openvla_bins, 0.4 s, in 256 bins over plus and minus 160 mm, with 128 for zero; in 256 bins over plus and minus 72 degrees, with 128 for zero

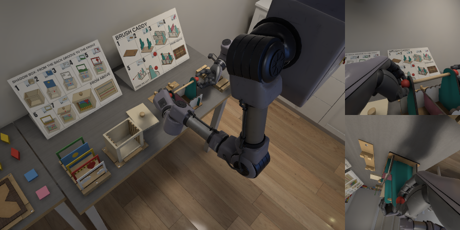R 122 -177 1247, -77 19 -61, -7 92 38, 16, tips 14 30 124, 22 61 125, 5 62 125, -12 43 55, -28 40 51. L -16 -85 1163, 14 -14 98, 58 82 3, 15, tips 15 -32 124, 22 -64 125, 5 -61 125, -12 -43 56, -28 -40 51. Base. Camera 1828, 5 -61 -79

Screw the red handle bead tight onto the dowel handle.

128 127 126 70 167 93 2 128 128 128 128 128 128 128 128 128 128 128 128 128 128 128 128 128 128 128 128 128 2 128 128 128 128 128 128 128 128 128 128 128 128 128 128 128 128 128 128
